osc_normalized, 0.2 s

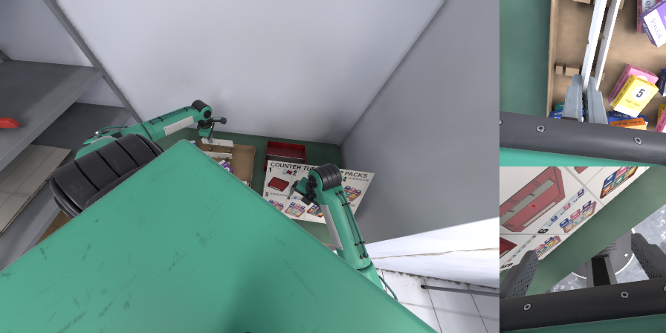R 423 24 1011, 0 0 -100, 0 -100 0, 110. L 431 602 942, 0 0 -100, -85 -53 -1, 3. Base. Camera 106 48 1657, 40 33 -85, 64 -77 0

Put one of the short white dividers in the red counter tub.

[-0.002, 0.000, 0.001, 0.000, 0.000, 0.000, -1.00, 0.132, -0.183, -0.001, -0.002, 0.000, -0.200, 0.99, 0.000, 0.000, 0.000]
